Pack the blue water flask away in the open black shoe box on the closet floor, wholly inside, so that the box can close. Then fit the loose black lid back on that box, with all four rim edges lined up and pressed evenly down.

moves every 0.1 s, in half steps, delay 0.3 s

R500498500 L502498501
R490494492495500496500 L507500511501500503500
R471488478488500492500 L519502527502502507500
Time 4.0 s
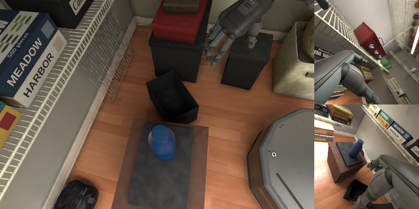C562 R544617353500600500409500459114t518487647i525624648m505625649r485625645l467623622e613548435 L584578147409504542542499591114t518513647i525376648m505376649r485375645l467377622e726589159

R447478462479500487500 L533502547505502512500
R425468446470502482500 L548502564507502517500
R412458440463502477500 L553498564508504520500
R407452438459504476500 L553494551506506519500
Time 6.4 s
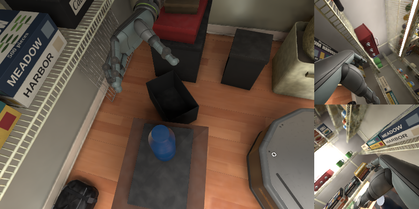C562 R481584315539517409408500460114t518487647i525624648m505625649r485625645l467623622e565578402 L595577160412489545546499589114t518513647i525376648m505375649r485375645l467377622e737592178

hold
R503500499
hold
hold
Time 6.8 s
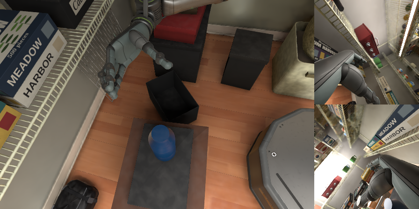C562 R479586313541500409409500459114t518487647i525624648m505625649r485625645l467623622e563585394 L595577160412489545546499589114t518513647i525376648m505375649r485375645l467377622e737592178

hold
hold
R502496501
R504496501
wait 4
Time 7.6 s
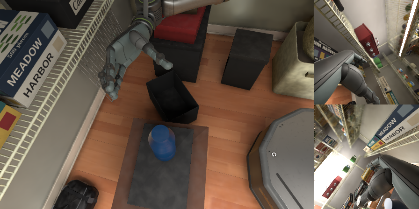C562 R479586313540500409409500460114t518487647i525624648m505625649r485625645l467623622e563585394 L596577160412489545546499589114t518513647i525376648m505375649r485375645l467377622e737592178

R502502501 L502504501
R502512501e498514499 L502512501e500514500
R503524499e498526499 L503524499e501526498
R501536498e498540499 L503536499e499538496
R501544498e498548499 L502546501e500548500
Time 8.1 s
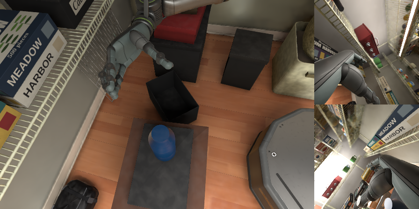C562 R479586313540500409409500460114t518487647i525624648m505625649r485625645l467623622e563585394 L595577160412489545546499589114t518513647i525376648m505375649r485375645l467377622e737592178

R502554501e499554497 L502556501e498556506
R502562501e499558496 L502564501e497560510
R502562501e499558496 L502564501e497560510
R502558501e499558496 L502560501e498558506
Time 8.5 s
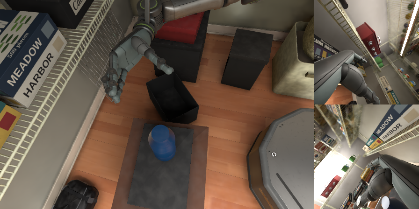C562 R479591313540500409409500460114t518487647i525624648m505625649r485625645l467623622e563591393 L596583160412489545546499589114t518513647i525376648m505375649r485375645l467377622e737597178

R502554501e499556497 L502556501e499556502
R502550501e498554499 L503550499e499554496
R502550501e498554499 L501552498e499554497
R500548500e498552499 L500550500e499554497
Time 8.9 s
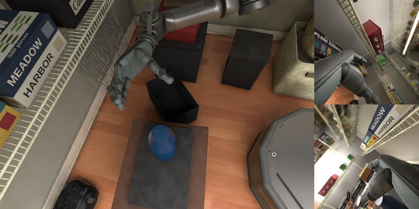C562 R479602313541500409409500459114t518487647i525624648m505625649r485625645l467623622e563600393 L596593161412489545546499589114t518513647i525376648m505375649r485375645l467377622e736607179

R501552498e499554497 L500554500e497554501
R501550498e499554497 L502552501e500554500
R503550499e500554500 L502552501e501554498
R502552501e500554500 L503552499e501554498
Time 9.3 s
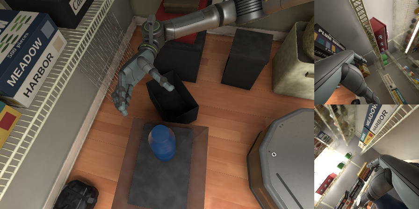C562 R479611313541500409409500459114t518487647i525624648m505625649r485625645l467623622e563609393 L596602160412489545546499589114t518513647i525376648m505375649r485375645l467377622e736615179

R502550501e500554500 L503552499e501554498
R502552501e500554500 L502554501e500554500
R502550501e500554500 L502552501e501554498
R502552501e500554500 L502552501e500556500
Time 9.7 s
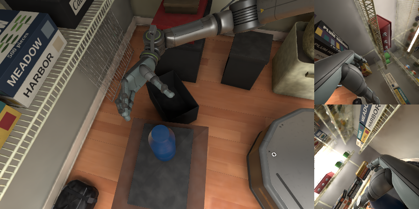C562 R479619313540500409409500460114t518487647i525624648m505625649r485625645l467623622e563618393 L596611161412489545546499589114t518513647i525376648m505375649r485375645l467377622e736624179

R502552501e498554499 L500552500e498554499
R500552500e499554497 L500552500e498554499
R500550500e498554499 L501552498e498554499
R501550498e498554499 L503552499e501554498
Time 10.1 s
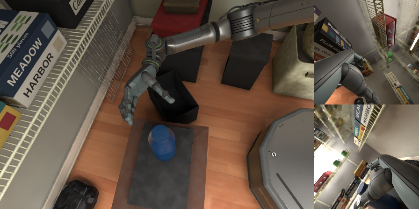C562 R479628313540500409409500460114t518487647i525624648m505625649r485625645l467623622e563627393 L596619161412489545546499589114t518513647i525376648m505375649r485375645l467377622e736633179

R503552499e500556500 L503554499e500554500
R502552501e500556500 L502554501e500554500
R502552501e500554500 L502552501e500554500
R502548501e500552500 L502550501e501554498
